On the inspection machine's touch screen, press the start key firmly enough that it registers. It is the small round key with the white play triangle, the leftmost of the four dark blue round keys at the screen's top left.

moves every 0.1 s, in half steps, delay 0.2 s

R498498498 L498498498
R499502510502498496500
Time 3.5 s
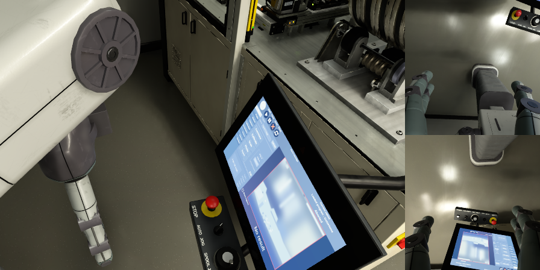C546 R468583301500600500457500590126t500425646i512574647m488574647e424551221 L415569405500600500543500410126t500575645i512426647m488426647e327545412

R504508528505496490500e515512511
R507516549507492480500e519514517
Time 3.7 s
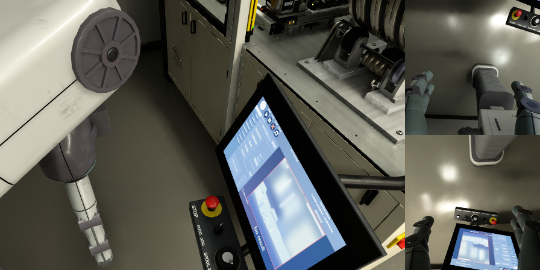C546 R468583301501600501456500590126t500425646i512574647m488574647e424551221 L415569405500600500543500410126t500575645i512426647m488426647e327545412

R512524565510488475500e523516520
R517528579512486471500e524516526 L496496500
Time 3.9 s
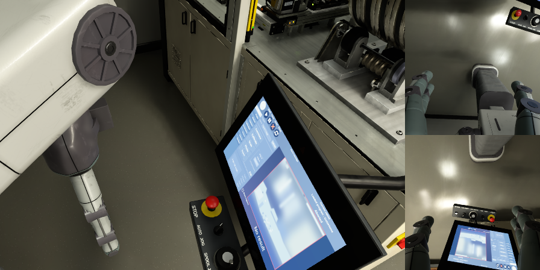C546 R469585306507600503454500589126t500425646i512574647m488574647e426553222 L415569405500600500543500410126t500575645i512426647m488426647e327545412

R518530585514486469500
R520534590514486469500
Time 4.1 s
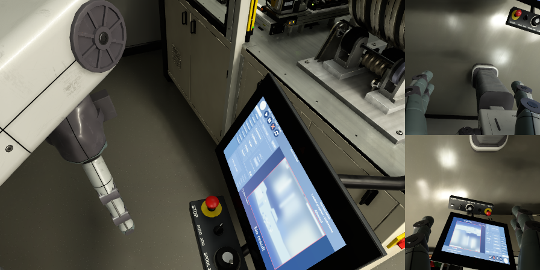C546 R471587313515599507451502587126t500425646i512574647m488574647e428554224 L415569405500600500543500410126t500575645i512426647m488426647e327545412

R522534594514486469500
R524534590516486469500
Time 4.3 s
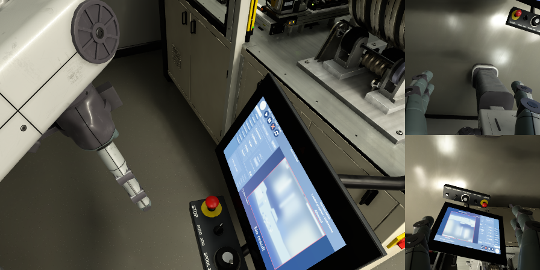C546 R474591323526596512446503584126t500425646i512574647m488574647e430555227 L415569405500600500543500410126t500575645i512426647m488426647e327545412

R524534588516486467500
R524534588514486467500
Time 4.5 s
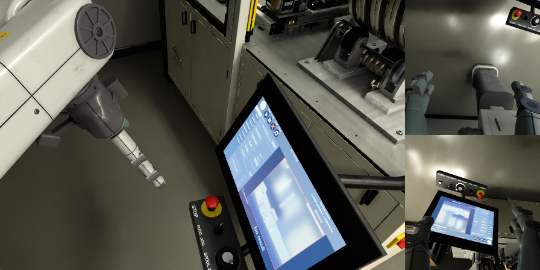C546 R478596336538590520442506581126t500425646i512574647m488574647e431555233 L415569406500600500543500410126t500575645i512426647m488426647e327545412

R526536586514486469500
R530536586514486469500
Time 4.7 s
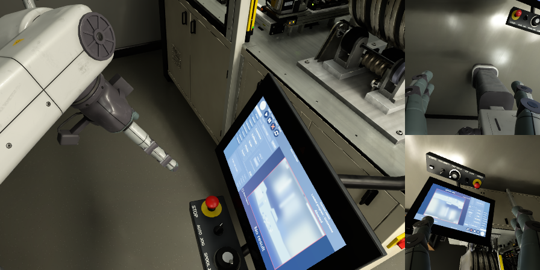C546 R480599343545586526439509579126t500425646i512574647m488574647e432555235 L415569406500600500543500410126t500575645i512426647m488426647e327545412

R532538586514486469500e504508560 L498498498
R534538585514486469500
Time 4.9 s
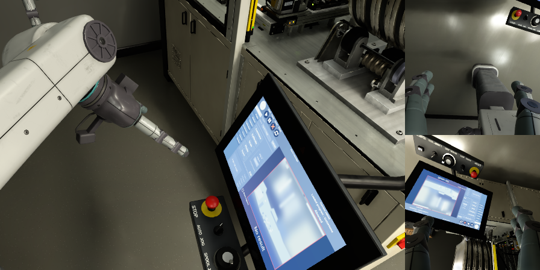C546 R483603353553579532436512576126t500425646i512574647m488574647e433556241 L415569406500600500543500410126t500575645i512426647m488426647e327545412

R536538583516486467500
R541538581516486467500
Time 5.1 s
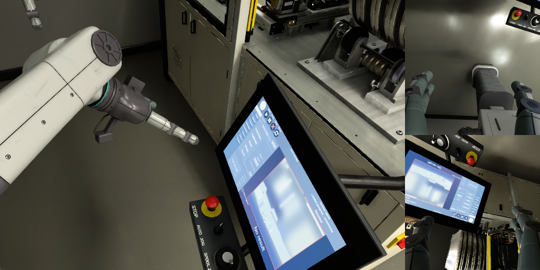C546 R487607363559571538434516573126t500425646i512574647m488574647e433557247 L415569406500600500543500410126t500575645i512426647m488426647e327545412

R543540579514486469500
R545540577514486469500e513546571
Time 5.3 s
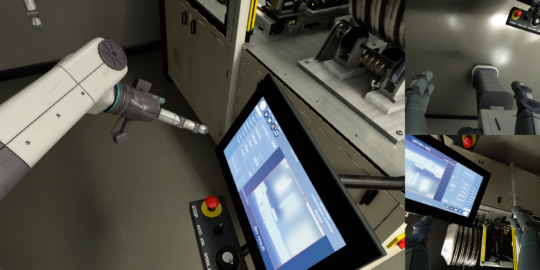C546 R491612373565561545432520571126t500425646i512574647m488574647e434558253 L415569406500600500543500410126t500575645i512426647m488426647e327545412

R551542576514486467500e526570564
R555542570514488469500e530586558
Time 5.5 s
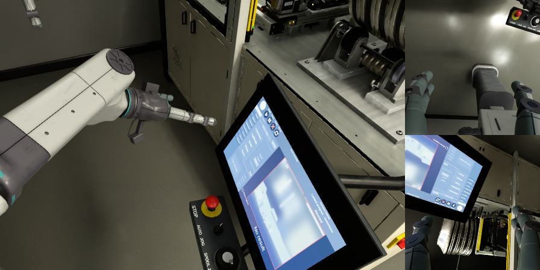C546 R496616382569551552431524568126t500425646i512574647m488574647e434561261 L415569406500600500543500410126t500575645i512426647m488426647e327545412

R564542567514488473500e530600558
R562538554512490477500
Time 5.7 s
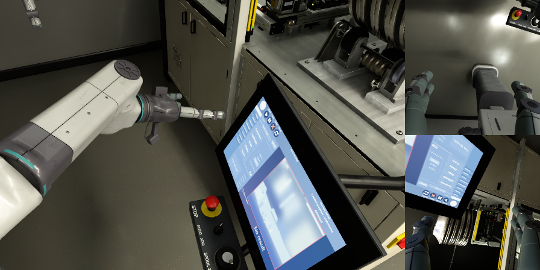C546 R504622393572538559430530565126t500425646i512574647m488574647e438573271 L415569406500600500543500410126t500575645i512426647m488426647e327545412

R562534538507494482500
R552524526505496486500
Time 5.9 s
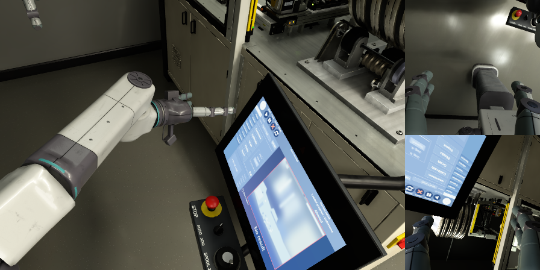C546 R511626400572530563430533564126t500425646i512574647m488574647e440582276 L415569406500600500543500410126t500575645i512426647m488426647e327545412

R539514513
R524508504
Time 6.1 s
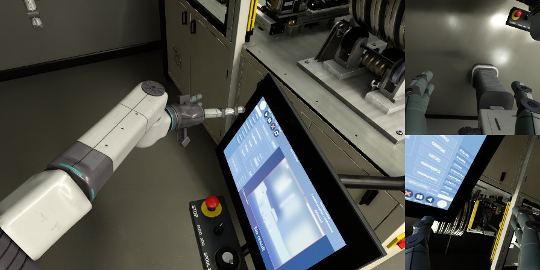C546 R516629403572526564431535563126t500425646i512574647m488574647e440586279 L415569406500600500543500410126t500575645i512426647m488426647e327545412

R510500499502500498500
hold
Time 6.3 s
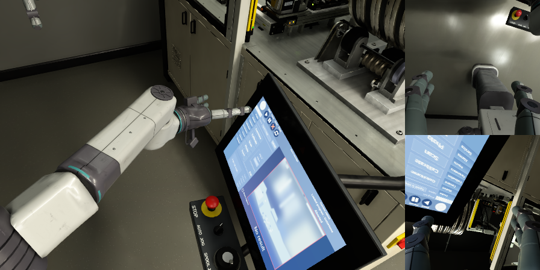C546 R519631404572524565431536563126t500425646i512574647m488574647e440590282 L415569406500600500543500410126t500575645i512426647m488426647e327545412

hold
hold
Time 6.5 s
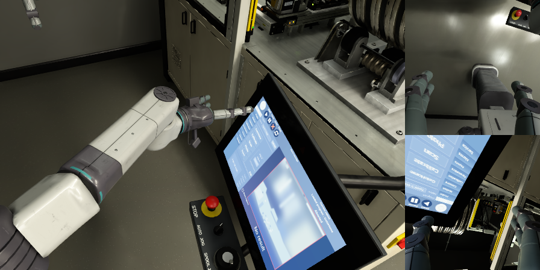C546 R520631405572524565431536563126t500425646i512574647m488574647e440591283 L415569406500600500543500410126t500575645i512426647m488426647e327545412

hold
hold
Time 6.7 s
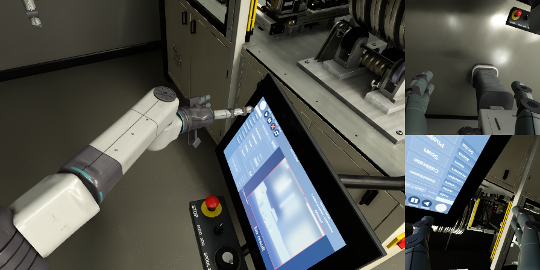C546 R520631405572523565431535563126t500425646i512574647m488574647e440591283 L415569406500600500543500410126t500575645i512426647m488426647e327545412

R497496492
hold
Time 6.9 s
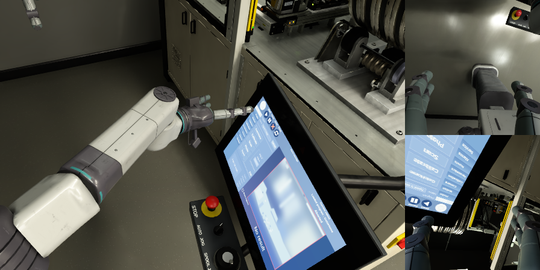C546 R520631405572524565431536563126t500425646i512574647m488574647e440591283 L415569406500600500543500410126t500575645i512426647m488426647e327545412

hold
hold
